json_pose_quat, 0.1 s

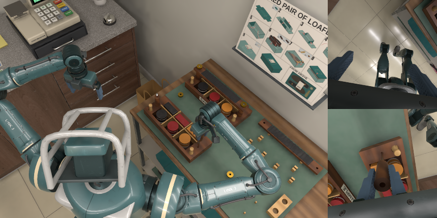R 387 -263 179, 4 5 -100, -77 64 0, 25. L 356 217 344, 0 0 -100, 0 -100 0, 110. Base. Camera -206 -276 1254, 53 16 -83, 28 -96 0
{"right": {"position": [0.387, -0.263, 0.179], "rotation": [0.032, -0.424, 0.905, 0.015], "gripper": 0.025}, "left": {"position": [0.356, 0.217, 0.344], "rotation": [0.000, 1.000, 0.001, 0.000], "gripper": 0.110}, "base": [0.000, 0.000, 0.000]}

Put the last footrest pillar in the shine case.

{"right": {"position": [0.388, -0.262, 0.174], "rotation": [0.013, -0.423, 0.906, 0.009], "gripper": 0.000}, "left": {"position": [0.356, 0.216, 0.344]}}
